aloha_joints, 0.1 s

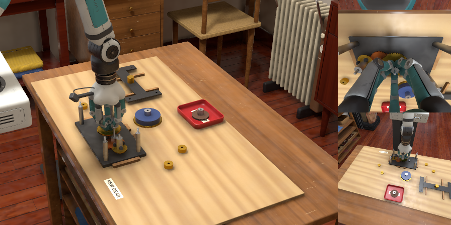R joints -13 34 131 -1 15 -22, 424 81 829, 0 -1 -100, 81 58 -1, 10, tips 0 -12 146, 12 -4 146, 8 11 146, -8 10 145, -12 -4 145. Torso joints 724. Base. Camera -70 -1248 1748, 39 75 -53, 89 -46 1
[-0.219, 0.596, 2.284, -0.015, 0.263, -0.389, 0.06, 0.000, -0.012, 0.146, 0.012, -0.004, 0.146, 0.008, 0.011, 0.146, -0.008, 0.010, 0.145, -0.012, -0.004, 0.145, 0.724, 0.000, 0.000, 0.000]

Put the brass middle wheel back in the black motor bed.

[-0.219, 0.631, 2.275, -0.015, 0.235, -0.388, 0.04, 0.000, 0.004, 0.136, -0.011, 0.006, 0.129, -0.006, -0.011, 0.129, 0.008, -0.007, 0.130, 0.010, -0.001, 0.130, 0.724, 0.000, 0.000, 0.000]
